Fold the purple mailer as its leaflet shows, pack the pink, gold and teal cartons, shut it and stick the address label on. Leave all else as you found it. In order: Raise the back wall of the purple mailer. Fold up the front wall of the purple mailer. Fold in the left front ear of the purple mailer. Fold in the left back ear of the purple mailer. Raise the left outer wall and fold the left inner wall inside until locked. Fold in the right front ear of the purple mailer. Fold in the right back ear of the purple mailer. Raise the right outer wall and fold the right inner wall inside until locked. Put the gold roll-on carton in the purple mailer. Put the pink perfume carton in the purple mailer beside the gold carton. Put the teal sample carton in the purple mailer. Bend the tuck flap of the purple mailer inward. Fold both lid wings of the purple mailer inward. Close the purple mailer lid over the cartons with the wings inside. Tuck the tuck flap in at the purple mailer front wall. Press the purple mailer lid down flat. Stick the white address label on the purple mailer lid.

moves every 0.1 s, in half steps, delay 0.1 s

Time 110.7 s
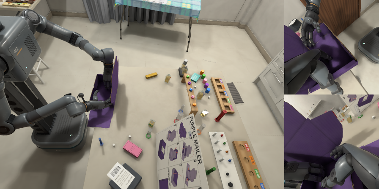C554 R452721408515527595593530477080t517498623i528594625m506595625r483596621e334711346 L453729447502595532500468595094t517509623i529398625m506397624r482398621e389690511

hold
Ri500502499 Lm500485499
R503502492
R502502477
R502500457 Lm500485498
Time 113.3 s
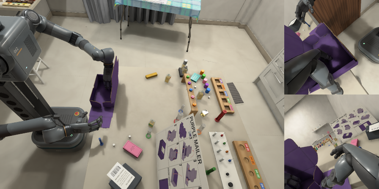C554 R443713363536535586593495463081t517498623i528595624m506595625r483596621e314695329 L453729447502595532500468595094t517509623i529398625m506398624r482398621e389690511

R516508489497508500500e519438442
R509502494498504499500e523428442
R502498501500500497500e524426448
R492496507504494495500
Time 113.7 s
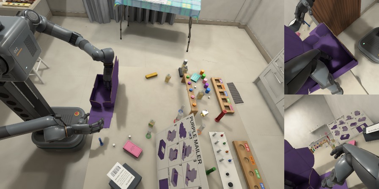C554 R446714361541537583591493458081t517498623i528595624m506595625r483596621e318682317 L453729447502595532501468595094t517509623i529398625m506398624r482398621e389690511

R486496512505490496500e523434465
R487498510506490499500e520450477
R488500509504492501500e514464485
R494500505503494500500e509478492
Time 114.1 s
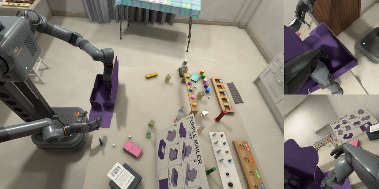C554 R443712363536534587593492464081t517498623i528595624m506595625r483596621e323668309 L453729447502595532500468595094t517509623i529398625m506398624r482398621e389690511

Re502492497
hold
R504502498
hold
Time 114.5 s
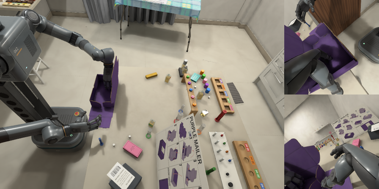C554 R442712364535533588594492466081t517498623i528595624m506595625r483596621e324665308 L453729447502595532500468595094t517509623i529398625m506398624r482398621e389690511

R504508501
R504520508500502500500
R499536512498504493500
R485548504493512480500 Lm500485499
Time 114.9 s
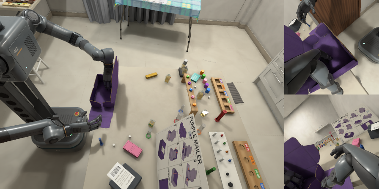C554 R442715365536533587593491465081t517498623i528595624m506595625r483596621e324667309 L453729447502595532501468595094t517509623i529398625m506398624r482398621e389690511

R470554490487520468500
R456552475482528457500
R453552465481530451500
R462560467483526450500
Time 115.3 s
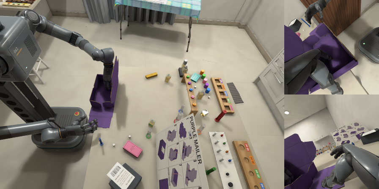C554 R435725362557530576581463454081t517498623i528595624m506595625r483596621e311685322 L453729447502595532500468595094t517509623i529398625m506398625r482398621e389690511

R474562475483520455500 Lm500485497
R484552485487512468500
R495536494492506481500
R510516500
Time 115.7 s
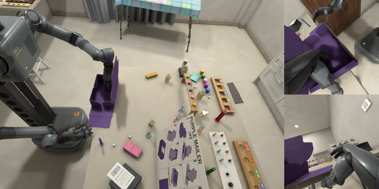C554 R429736357573519565560437451081t517498623i528595624m506595625r483596621e309694331 L453729447502595532501468595094t517509623i529398625m506398625r482398621e389690511

R523504502501502498500
R535500506
R540498507
R534498505
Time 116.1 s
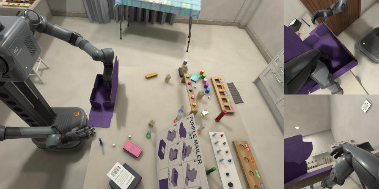C554 R434737358575517564558436450081t517498623i528595624m506595625r483596621e313698333 L453729447502595532500468595094t517509623i529398625m506398625r482398621e389690511

R523498502500500503500
R513488500504502508500
R508474496509504514500
R509460492515504524500 Lm500484497
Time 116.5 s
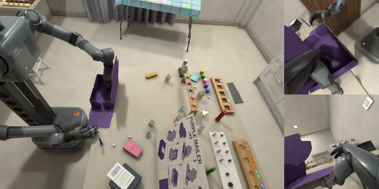C554 R438734359575519564560439448081t517498623i528595624m506595625r483596621e315699334 L453729447502595532501468595094t517509623i529398625m506398625r482398621e389690511

R510454493519504529500
R513458500519500532500
R517464508519494532500t500501501
R519470512522490531500
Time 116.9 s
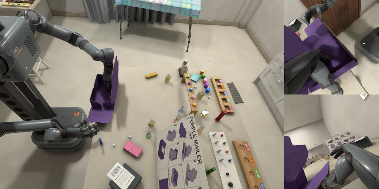C554 R440725358570526566570460441082t516497623i528595624m506595625r483596621e307697336 L453729447502595532500468595094t517509623i529398625m506397624r482398621e389690511

R519474514520488530500t501502501
R520472520515488526500
R519468529512486521500t502502500 Lm500486498
R517466538506484515500t502502500e521508496
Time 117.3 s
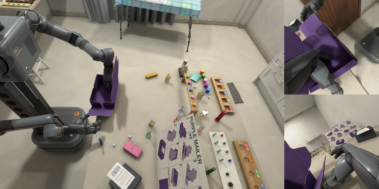C554 R443719362559529576581484444081t516498624i528595624m506595625r483596621e307698337 L453729447502595532500468595094t517509623i529398625m506397624r482398621e389690511

R518468543500482510500t502502500
R517472548500480507500t502501500
R516474552499478504500
R516478552498478503500t502500500
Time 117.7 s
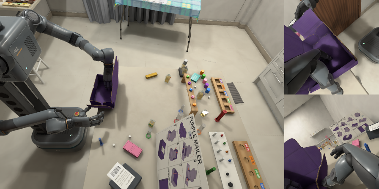C554 R446712373545531584589491456079t517499624i528595624m506595625r483596621e313699334 L453729447502595532500468595094t517509623i529398625m506397624r482398621e389690511

R515480554496478502500
R514484555496478499500
R513488557494480498500
R513494557492482497500t501499500 Lm500487498
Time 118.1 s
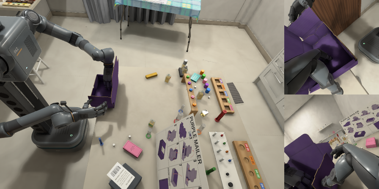C554 R448708385531534589595489471079t517499624i528595624m506595625r483596621e323695326 L453729447502595532500468595094t517509623i529398625m506397624r482398621e389690511

R513498557489484494500
R511506556484486488500t500499500
R510516550479490484500
R507526540474496485500 Lm500487499
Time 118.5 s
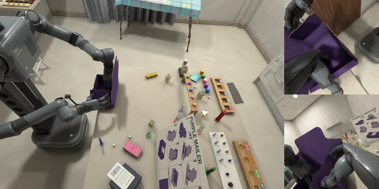C554 R450708397522541588597481484081t518498624i528595624m506595625r483596621e331697326 L453729447502595532500468595094t517509623i529398625m506397624r482398621e389690511

R505528531472498487500t499501500
R504524521477500490500t498502500
R504518511480502497500t497503500r500499500
R505514506481498506500
